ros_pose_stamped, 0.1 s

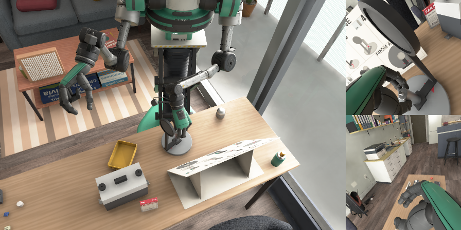R 622 -348 496, 69 30 -66, 41 -91 1, 27, tips 15 26 125, 24 67 126, 7 68 126, -10 40 66, -21 39 59. L 459 -21 89, 0 0 -100, -93 -36 0, 18, tips 16 -31 124, 24 -64 124, 7 -62 125, -10 -43 56, -22 -42 51. Base. Camera 1107 -125 1109, -59 7 -80, 5 100 4
right_pose: {position: {x: 0.6220, y: -0.3480, z: 0.4956}, orientation: {x: -0.890, y: -0.190, z: -0.407, w: 0.083}}
right_gripper: {position: 0.0272}
right_thumb: {thumb_x: 0.0147, thumb_y: 0.0256, thumb_z: 0.1245}
right_index: {index_x: 0.0235, index_y: 0.0674, index_z: 0.1257}
right_middle: {middle_x: 0.0067, middle_y: 0.0680, middle_z: 0.1257}
right_ring: {ring_x: -0.0097, ring_y: 0.0401, ring_z: 0.0658}
right_little: {little_x: -0.0214, little_y: 0.0393, little_z: 0.0594}
left_pose: {position: {x: 0.4594, y: -0.0207, z: 0.0889}, orientation: {x: 0.824, y: -0.567, z: 0.000, w: 0.002}}
left_gripper: {position: 0.0176}
left_thumb: {thumb_x: 0.0158, thumb_y: -0.0308, thumb_z: 0.1241}
left_index: {index_x: 0.0237, index_y: -0.0645, index_z: 0.1245}
left_middle: {middle_x: 0.0066, middle_y: -0.0623, middle_z: 0.1246}
left_ring: {ring_x: -0.0100, ring_y: -0.0428, ring_z: 0.0561}
left_little: {little_x: -0.0217, little_y: -0.0416, little_z: 0.0512}
base: {forward: 0.0000, left: 0.0000, turn_left: 0.000}

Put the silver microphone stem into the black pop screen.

right_pose: {position: {x: 0.6224, y: -0.3478, z: 0.4956}, orientation: {x: -0.890, y: -0.191, z: -0.407, w: 0.083}}
right_gripper: {position: 0.0276}
right_thumb: {thumb_x: 0.0146, thumb_y: 0.0257, thumb_z: 0.1245}
right_middle: {middle_x: 0.0067, middle_y: 0.0687, middle_z: 0.1255}
right_ring: {ring_x: -0.0098, ring_y: 0.0400, ring_z: 0.0656}
right_little: {little_x: -0.0212, little_y: 0.0392, little_z: 0.0592}
left_pose: {position: {x: 0.4599, y: -0.0200, z: 0.0886}, orientation: {x: 0.771, y: -0.636, z: 0.001, w: 0.006}}
left_gripper: {position: 0.0026}
left_thumb: {thumb_x: 0.0161, thumb_y: -0.0436, thumb_z: 0.1205}
left_index: {index_x: 0.0228, index_y: -0.0591, index_z: 0.1230}
left_middle: {middle_x: 0.0063, middle_y: -0.0562, middle_z: 0.1222}
left_ring: {ring_x: -0.0103, ring_y: -0.0423, ring_z: 0.0564}
left_little: {little_x: -0.0211, little_y: -0.0410, little_z: 0.0518}
base: {forward: 0.0000, left: 0.0001, turn_left: 0.000}
